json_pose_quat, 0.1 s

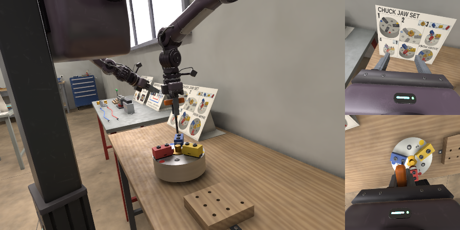R 359 2 1022, 0 0 -100, -43 -90 0, 17. L 540 374 1060, 81 -15 -57, -18 -98 0, 70. Base. Camera -198 -628 1232, 63 73 -26, 74 -67 -10
{"right": {"position": [0.359, 0.002, 1.022], "rotation": [0.002, -0.975, 0.222, 0.000], "gripper": 0.017}, "left": {"position": [0.540, 0.374, 1.060], "rotation": [0.041, 0.883, -0.079, 0.462], "gripper": 0.070}, "base": [0.000, 0.000, 0.000]}

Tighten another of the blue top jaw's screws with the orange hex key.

{"right": {"position": [0.362, 0.004, 1.026], "rotation": [0.001, -1.000, -0.003, 0.001], "gripper": 0.000}}
